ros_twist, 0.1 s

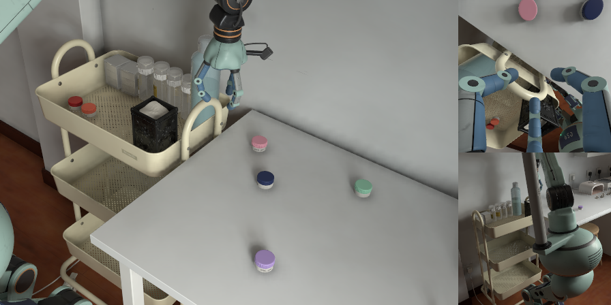R 476 -310 158, -1 1 -100, -100 -7 1, 52, tips 0 -34 146, 29 17 147, -29 17 147. Base. Camera -433 -831 821, 69 37 -62, 52 -85 6

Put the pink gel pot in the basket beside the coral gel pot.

twist: {linear: {x: 0.102, y: -0.194, z: -0.137}, angular: {x: -0.01, y: 0.01, z: -0.27}}
gripper: {position: 0.052}
thumb: {thumb_x: 0.000, thumb_y: 0.000, thumb_z: 0.000}
index: {index_x: 0.000, index_y: 0.000, index_z: 0.000}
middle: {middle_x: 0.000, middle_y: 0.000, middle_z: 0.000}
cmd_vel: {linear: {x: 0.000, y: 0.000}, angular: {z: 0.00}}
